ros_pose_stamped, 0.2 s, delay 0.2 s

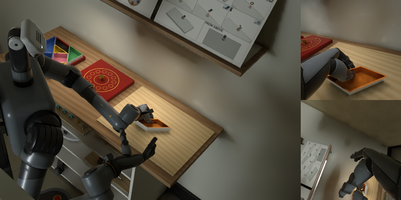R 354 -317 406, 53 84 13, 82 -48 -31, 96, tips 17 -13 122, 29 106 123, 6 107 125, -18 107 121. L 620 27 38, 51 -20 -84, -36 -93 1, 6, tips 17 -36 124, 24 -57 125, 6 -59 125, -13 -40 66. Base. Camera -78 -1035 1399, 39 61 -69, 89 -44 12
right_pose: {position: {x: 0.3540, y: -0.3171, z: 0.4063}, orientation: {x: -0.621, y: -0.222, z: -0.594, w: 0.461}}
right_gripper: {position: 0.0960}
right_thumb: {thumb_x: 0.0168, thumb_y: -0.0127, thumb_z: 0.1219}
right_index: {index_x: 0.0291, index_y: 0.1060, index_z: 0.1235}
right_middle: {middle_x: 0.0056, middle_y: 0.1070, middle_z: 0.1246}
right_ring: {ring_x: -0.0180, ring_y: 0.1068, ring_z: 0.1211}
left_pose: {position: {x: 0.6197, y: 0.0273, z: 0.0381}, orientation: {x: 0.942, y: -0.173, z: 0.281, w: 0.055}}
left_gripper: {position: 0.0059}
left_thumb: {thumb_x: 0.0167, thumb_y: -0.0356, thumb_z: 0.1240}
left_index: {index_x: 0.0244, index_y: -0.0574, index_z: 0.1255}
left_middle: {middle_x: 0.0056, middle_y: -0.0587, middle_z: 0.1246}
left_ring: {ring_x: -0.0131, ring_y: -0.0404, ring_z: 0.0659}
base: {forward: 0.0000, left: 0.0000, turn_left: 0.000}

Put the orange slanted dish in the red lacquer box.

right_pose: {position: {x: 0.3545, y: -0.3170, z: 0.4063}, orientation: {x: -0.621, y: -0.223, z: -0.594, w: 0.460}}
left_pose: {position: {x: 0.6199, y: 0.0275, z: 0.0410}, orientation: {x: 0.942, y: -0.172, z: 0.283, w: 0.056}}
left_gripper: {position: 0.0000}
left_thumb: {thumb_x: 0.0178, thumb_y: -0.0460, thumb_z: 0.1209}
left_index: {index_x: 0.0238, index_y: -0.0495, index_z: 0.1231}
left_middle: {middle_x: 0.0056, middle_y: -0.0506, middle_z: 0.1229}
left_ring: {ring_x: -0.0131, ring_y: -0.0403, ring_z: 0.0659}
base: {forward: 0.0000, left: 0.0001, turn_left: 0.000}
